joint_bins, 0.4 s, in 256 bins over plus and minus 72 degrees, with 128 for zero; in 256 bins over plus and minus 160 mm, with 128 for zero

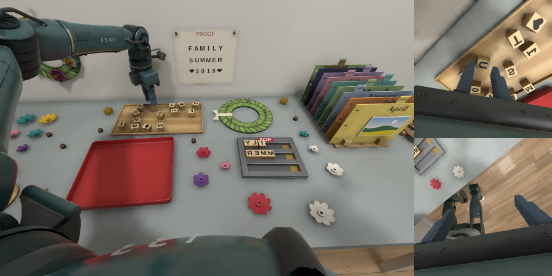R joints -6 131 38 112 -41 96 -139, 318 -269 1135, 0 0 -100, 0 -100 0, 110. L joints 105 46 -126 58 -67 75 158, 565 427 853, -1 0 -100, -47 -88 0, 30. Torso joints 308. Base. Head 21 46. Camera 105 29 1238, 65 25 -71, 36 -93 0

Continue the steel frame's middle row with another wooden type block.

128 128 128 128 128 128 128 255 126 128 128 129 127 125 128 70 128 128 128 128 128 128
